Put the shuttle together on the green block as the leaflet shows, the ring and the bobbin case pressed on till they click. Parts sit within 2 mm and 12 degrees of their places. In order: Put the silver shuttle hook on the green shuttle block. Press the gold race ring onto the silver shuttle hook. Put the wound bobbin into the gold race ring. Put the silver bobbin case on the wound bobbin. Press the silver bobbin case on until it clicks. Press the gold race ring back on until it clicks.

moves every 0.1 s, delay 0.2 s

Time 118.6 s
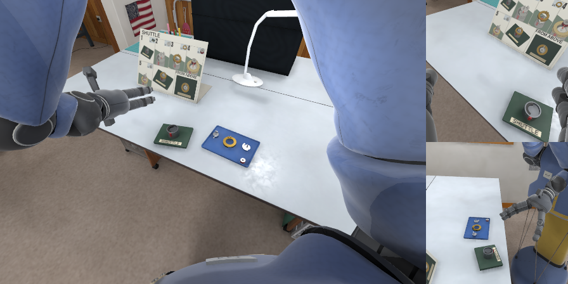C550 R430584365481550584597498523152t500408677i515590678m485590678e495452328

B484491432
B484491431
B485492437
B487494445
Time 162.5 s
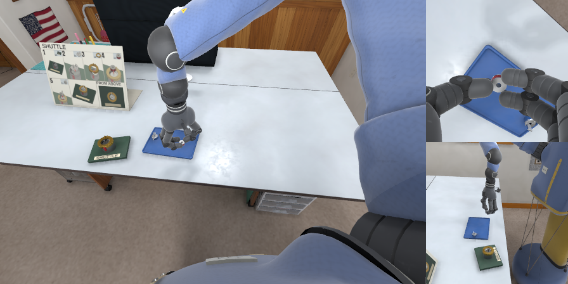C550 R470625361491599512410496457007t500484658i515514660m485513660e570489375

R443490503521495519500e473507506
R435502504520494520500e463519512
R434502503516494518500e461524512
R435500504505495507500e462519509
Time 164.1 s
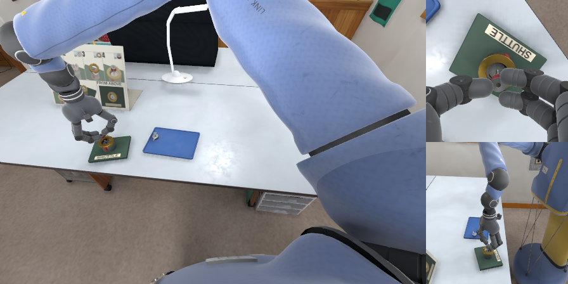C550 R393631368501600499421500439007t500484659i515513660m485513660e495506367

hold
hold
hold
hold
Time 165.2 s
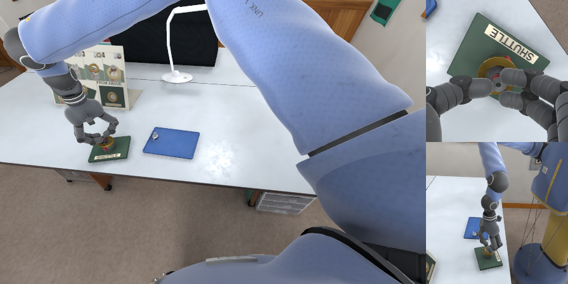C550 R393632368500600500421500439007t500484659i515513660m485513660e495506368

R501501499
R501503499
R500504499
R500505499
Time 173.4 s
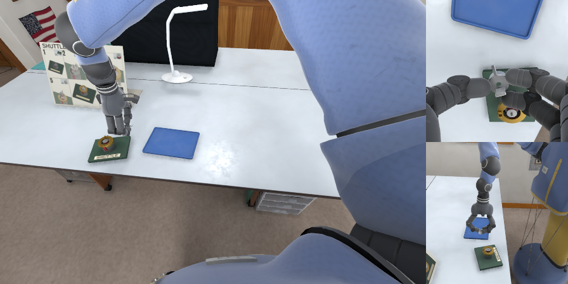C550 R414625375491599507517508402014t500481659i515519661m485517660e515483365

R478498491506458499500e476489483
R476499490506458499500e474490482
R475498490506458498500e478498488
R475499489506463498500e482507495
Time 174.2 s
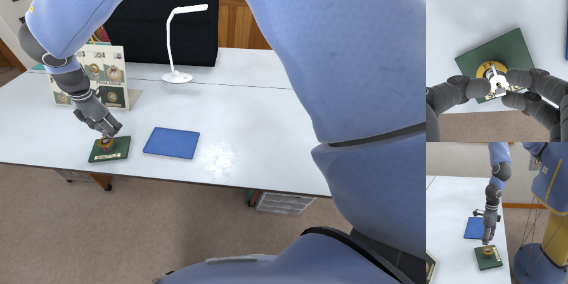C549 R395626369487599510596515476014t500481659i515519661m485517660e498481357

hold
R500498499
R500498499
hold
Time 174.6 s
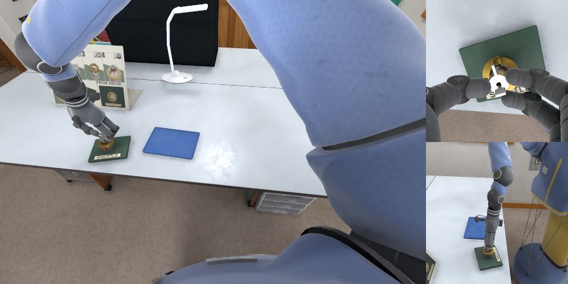C550 R392629367486599510597515481014t500481659i515519661m485517660e497483357

hold
hold
R501499499
hold
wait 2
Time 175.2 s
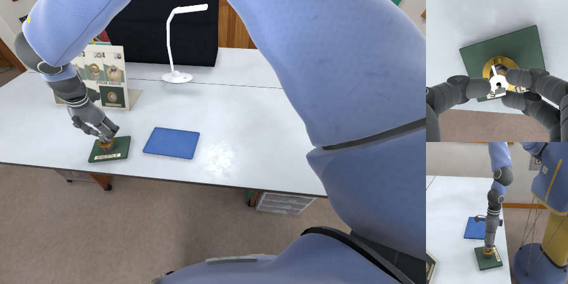C550 R393629367486599510597515481014t500481659i515519661m485517660e497483357

R500502499499500500500
R501506499499499499500
R501509499498499499500
R500509498
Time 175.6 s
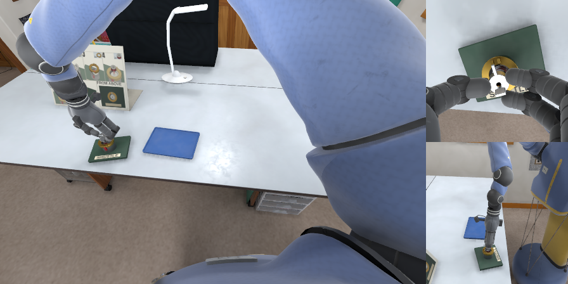C549 R393630368487599509597515481014t500481659i515519661m485517660e497484358

R500507499
R500504499
R499501500
R499500500
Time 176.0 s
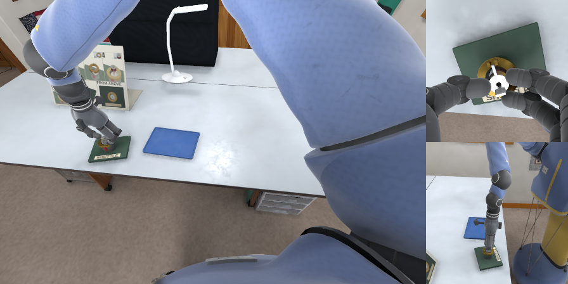C550 R393634367487599508597514481014t500481659i515519661m485517660e496487359

R499501500
R500501499e502510507
R500500499
Rt500513493i500485491m500488493
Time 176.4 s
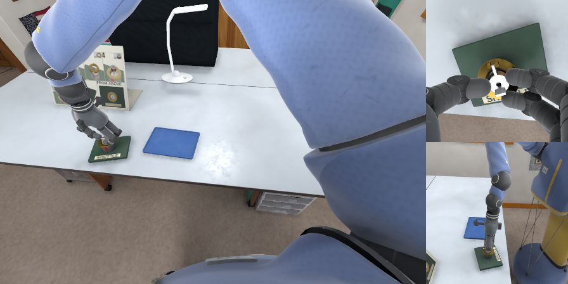C549 R393635368487599508597514481014t500481659i515519661m485517660e496489360

hold
hold
R499499499497500496500
R498500500495500493500
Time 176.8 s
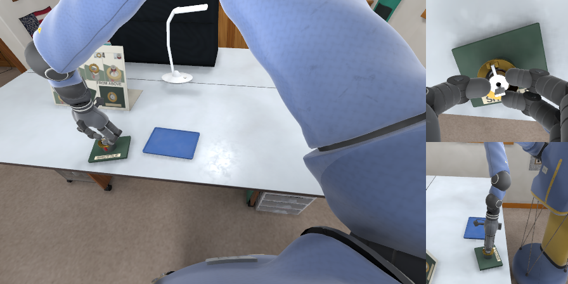C550 R393635367487599508597514481014t500481659i515519661m485516660e497489361

R497501500494500491500e482517499
R498501500494500491500e484523502
R499502500
R500504499499500498500
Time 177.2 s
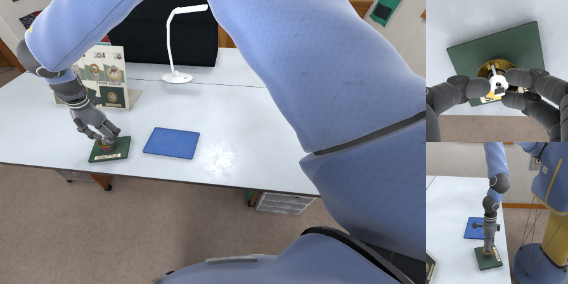C549 R392635368498600499598502481014t500481659i515519661m485516660e491495360

R500504498
R500505499
R500505499
R500507499
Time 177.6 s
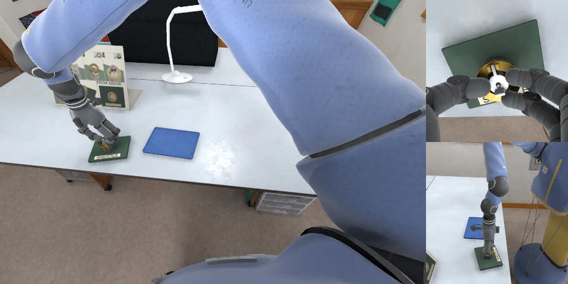C549 R392637368500600498598500481014t500481659i515519660m485516660e490497360

R500508499
R500509499
Rt500515491i500487494m500489494
hold
hold
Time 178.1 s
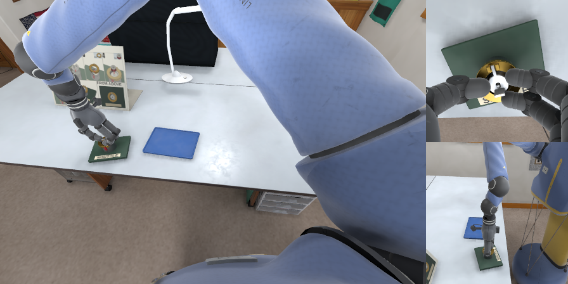C549 R392637368500600499598500481015t500481658i515519659m485516659e489497361

R500509499
R500510499
R500511499
hold
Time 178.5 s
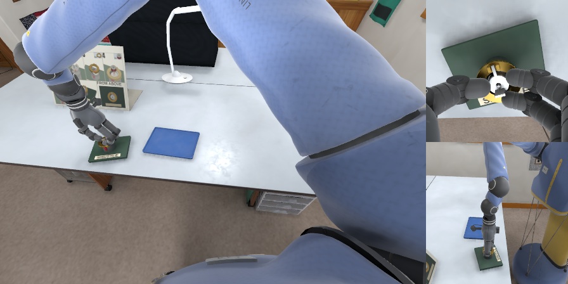C549 R392637368500600499598500481015t500481658i515519659m485517659e489497361

R501512499
hold
hold
R500512499
R500513499
R500514499
R501515499
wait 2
R500509499
R500503499
R500499499
R501497499
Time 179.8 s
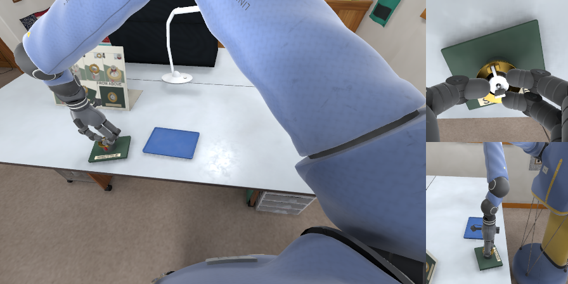C549 R392637368500600499598499481015t500481657i515519659m485517659e489497361

R501496499
hold
R500497498t500513493i500487494m500489495
Rt500510495i500490495m500492496
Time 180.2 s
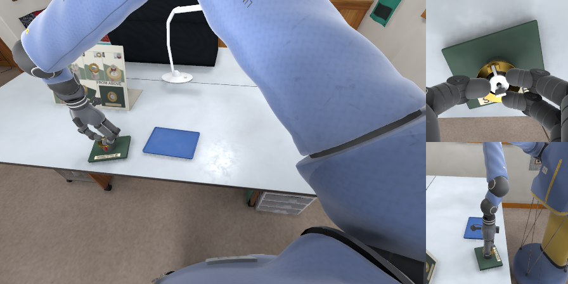C550 R392636368500600498598500481014t500481658i515519660m485517660e490496360

R500499499
hold
R500498499
R500491499
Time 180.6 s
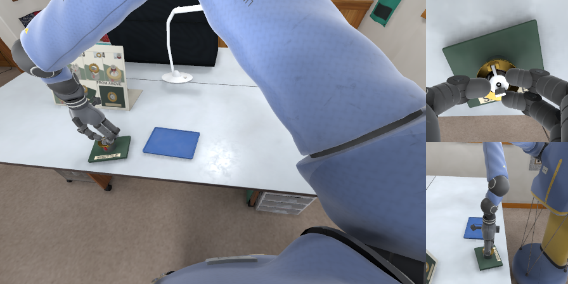C550 R392636368500600498598500481014t500481658i515519660m485517660e490496360

R500484499
R500482499
R500485499
R500491499
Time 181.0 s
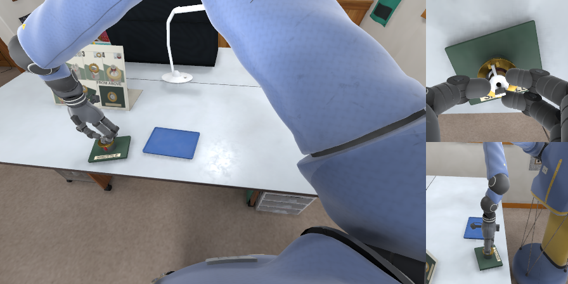C550 R392632368500600499598500481014t500481658i515519660m485517660e491493359

hold
hold
R502503499502500503500
R503507498505500507500
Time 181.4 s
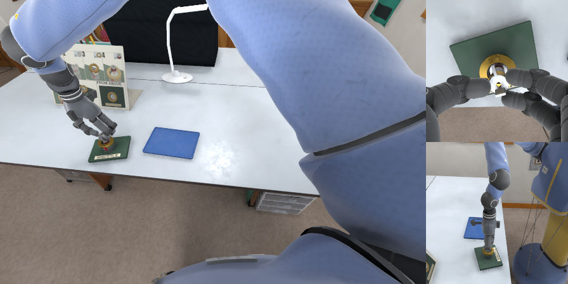C550 R392629368500600498598500481014t500481658i515519660m485517660e491492359

R504509498506500509500t500511494i500489495m500491496
R503509498506500509500i500488494m500491495
R502506498504500506500t500512493m500490495
R500504498t500513492i500487493
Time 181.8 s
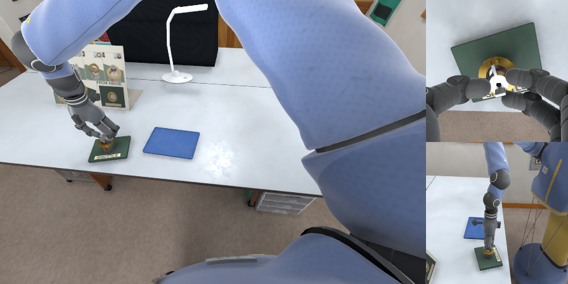C550 R393632368491599505598510481014t500481658i515519660m485517660e499493363

R498502500
hold
R499500500
R500502499
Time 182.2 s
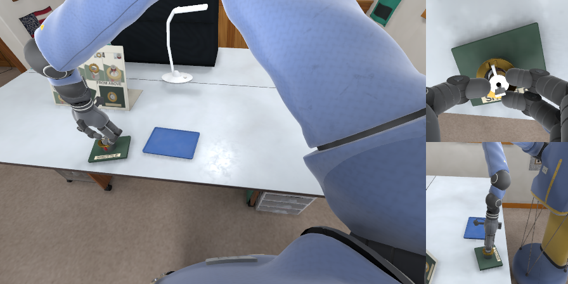C550 R393634368487599507597514481014t500481658i515519660m485517660e499494364

Rt500514492m500489494
Ri500486492
R500501499500500500500
hold
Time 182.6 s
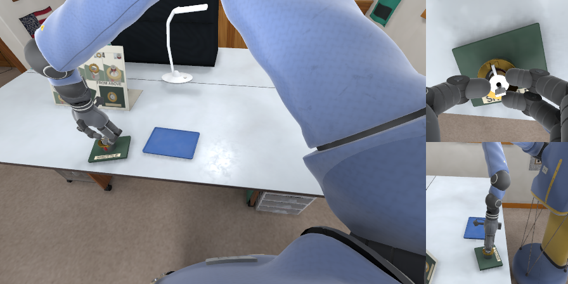C549 R392634368487599507597514481014t500481658i515519660m485517660e499494365

hold
R500498498502501500500
R501496498
R500497498502501500500t500513493i500487493m500490495
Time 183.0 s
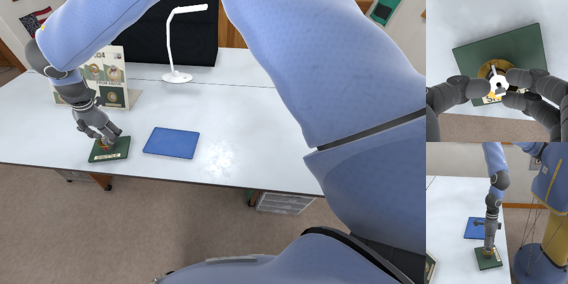C550 R393634368486599508597515481014t500481659i515519660m485517660e499494364

R500500499t500510494i500489494m500492496
R499501499
R498501500
hold
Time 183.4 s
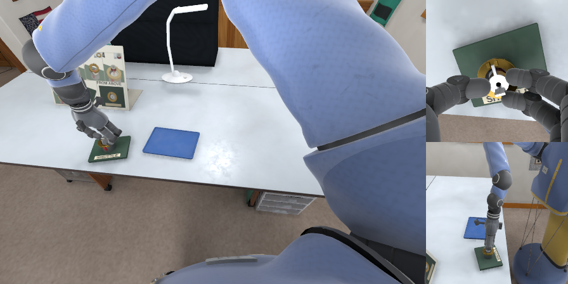C550 R393634367487599510597515480014t500481659i515519660m485516660e499493364

R499501499
R500500499
R500500499
hold
